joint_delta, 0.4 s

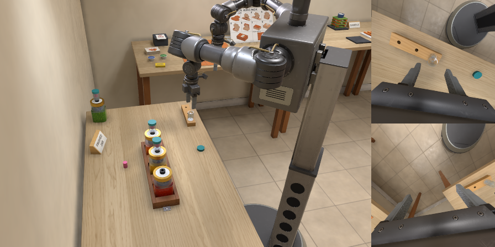R joints 105 45 -118 109 -70 4 132, 492 -338 1091, 0 0 -100, -34 94 0, 110. L joints 90 -10 -119 77 -62 6 -131, 495 -35 988, 0 0 -100, -77 63 0, 60. Torso joints 907. Base. Camera -130 1229 1832, 38 -73 -57, -88 -47 1

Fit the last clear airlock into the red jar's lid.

R500500500499500500500500 L484496492482506495502500 B500500500
